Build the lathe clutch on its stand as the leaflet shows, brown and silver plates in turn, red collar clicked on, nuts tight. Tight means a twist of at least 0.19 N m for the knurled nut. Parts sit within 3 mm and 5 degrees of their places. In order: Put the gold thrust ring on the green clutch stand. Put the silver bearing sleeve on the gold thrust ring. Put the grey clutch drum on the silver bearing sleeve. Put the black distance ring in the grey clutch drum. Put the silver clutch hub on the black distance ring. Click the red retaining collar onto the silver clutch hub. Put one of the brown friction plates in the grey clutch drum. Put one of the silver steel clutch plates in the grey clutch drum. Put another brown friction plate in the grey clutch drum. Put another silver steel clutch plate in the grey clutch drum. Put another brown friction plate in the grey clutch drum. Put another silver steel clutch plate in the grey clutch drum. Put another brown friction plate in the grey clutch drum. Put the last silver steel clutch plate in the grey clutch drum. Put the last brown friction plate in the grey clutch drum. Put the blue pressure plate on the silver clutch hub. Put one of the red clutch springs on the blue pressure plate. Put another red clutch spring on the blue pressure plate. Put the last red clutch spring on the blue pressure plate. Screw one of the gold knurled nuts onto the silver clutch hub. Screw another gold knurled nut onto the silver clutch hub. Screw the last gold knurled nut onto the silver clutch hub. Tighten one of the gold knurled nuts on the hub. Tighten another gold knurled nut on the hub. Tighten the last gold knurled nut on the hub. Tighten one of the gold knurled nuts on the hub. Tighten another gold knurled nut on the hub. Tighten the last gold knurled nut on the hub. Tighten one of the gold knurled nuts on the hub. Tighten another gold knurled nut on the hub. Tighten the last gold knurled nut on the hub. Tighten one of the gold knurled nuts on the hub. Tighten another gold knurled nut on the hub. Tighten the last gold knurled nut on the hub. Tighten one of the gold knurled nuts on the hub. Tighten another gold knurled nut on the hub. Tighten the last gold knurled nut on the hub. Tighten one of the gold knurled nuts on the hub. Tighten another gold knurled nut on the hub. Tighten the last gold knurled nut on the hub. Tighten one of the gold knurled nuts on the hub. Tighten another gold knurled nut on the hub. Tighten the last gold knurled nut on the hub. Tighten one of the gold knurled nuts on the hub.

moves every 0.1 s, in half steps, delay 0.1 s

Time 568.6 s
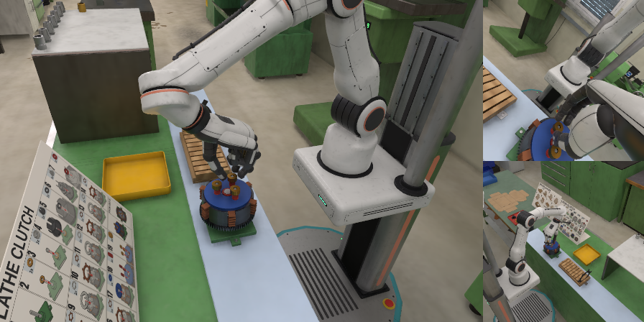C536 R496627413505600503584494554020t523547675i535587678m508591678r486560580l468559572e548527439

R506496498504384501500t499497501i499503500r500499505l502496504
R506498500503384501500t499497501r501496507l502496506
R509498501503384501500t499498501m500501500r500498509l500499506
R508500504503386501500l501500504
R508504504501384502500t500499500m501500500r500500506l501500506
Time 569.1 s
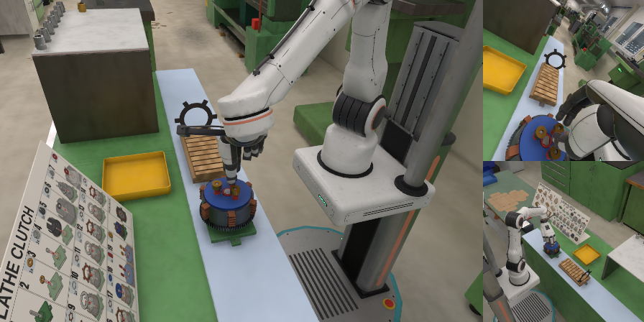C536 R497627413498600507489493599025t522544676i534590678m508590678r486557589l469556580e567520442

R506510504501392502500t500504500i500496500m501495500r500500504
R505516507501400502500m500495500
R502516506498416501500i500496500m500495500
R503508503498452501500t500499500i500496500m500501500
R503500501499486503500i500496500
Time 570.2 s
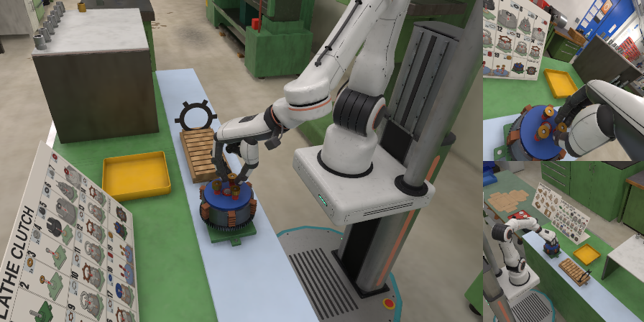C536 R498631414492600503414492550014t522548676i534581677m509586678r486557591l470556582e591517467

Rt501524491i498489496m500487494r500500496l501501496
Rt502525491m500486494r500501496
Rr500501496l500501497
Rt501526491i497489496r500501496l500501497
Ri497488496m499485494r499501496l500501497
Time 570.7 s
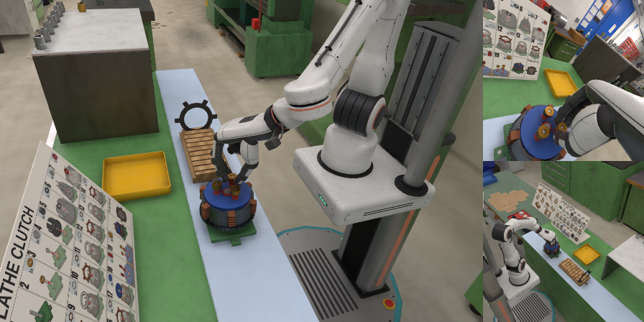C536 R498631414492600503414492550013t522549676i534580677m509586678r486558585l470557577e591517467

R501498502500510500500t502528490r499501497l500501497
R497500499500542500500i497487495m499484493r499501497
R494500496500570500500t502530489r500502498l500501498
R494500496500582500500t502532487i497485494m499482492
R493500498500584500500r500502499
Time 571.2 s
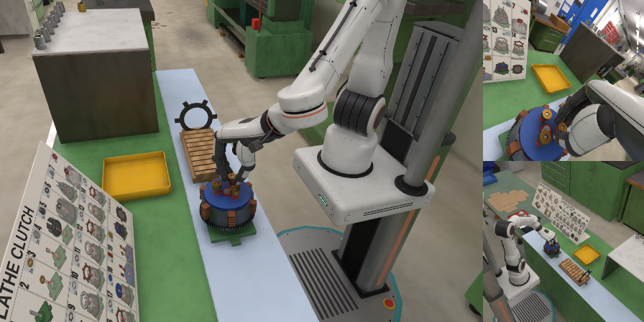C536 R497631414493600504432492573013t521549676i533580677m509586678r486559580l469559573e584517459

R494498500499582498500t504532487m499481491
R494498502499572498500t506532487
R496498501501538497500
R498498501499512498500
hold
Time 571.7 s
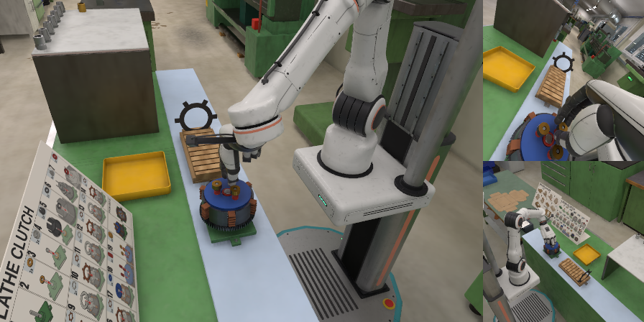C536 R497631414498600508490492599012t520550676i534579677m509587678r486561579l469559572e568520442

R498498501
R498498501500510500500
R496498501500540500500
R496498501500568500500
R497498503500582500500
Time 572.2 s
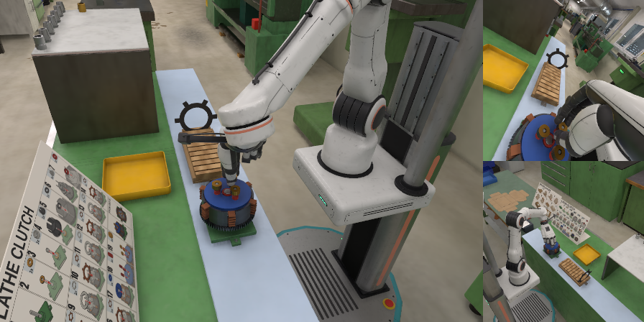C536 R497631414499600508505492600012t520550676i534579677m509587678r486561579l469559572e565521440

R497498503498584501500
R498498505498582501500
R498498505498572501500
R499498503497540499500
R501498502497512499500
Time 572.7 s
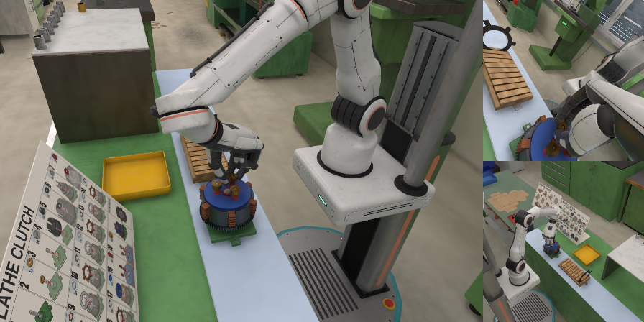C536 R496631415504600507572492569012t520550675i534580677m509587678r486561579l469559572e551527436

hold
Rt507531488m499479490
R500498500498508501500
R501496502500532500500
R501496502500556500500
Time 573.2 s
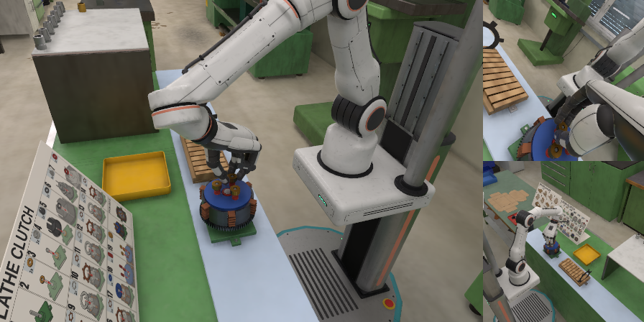C536 R496631415505600506577492564012t520550675i534580677m509587678r486561579l469559572e549527437

R501498502498566501500
R501496504498564501500
R503496503498564501500
R503498501498556501500t508531488
R502496499498532501500
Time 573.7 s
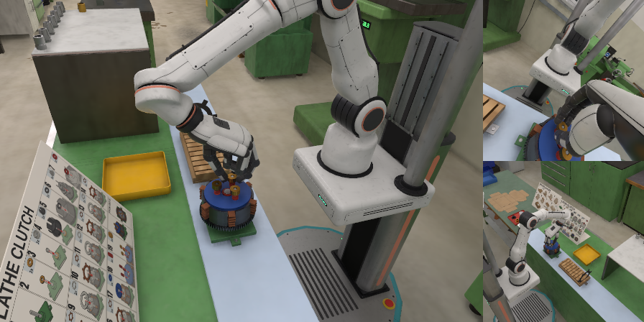C536 R497631415508600503599492512012t519550675i534579677m509587678r486561579l469559572e545528442

R502496499
R502498499498502501500
hold
R503498501500500500500t510531488
hold
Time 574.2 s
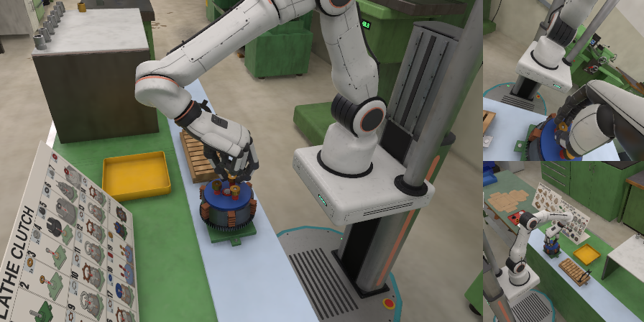C536 R497631415508600501600492498012t519550675i534579677m509587678r486561579l469559572e545527444

hold
hold
R503498501500500500500
hold
hold
hold
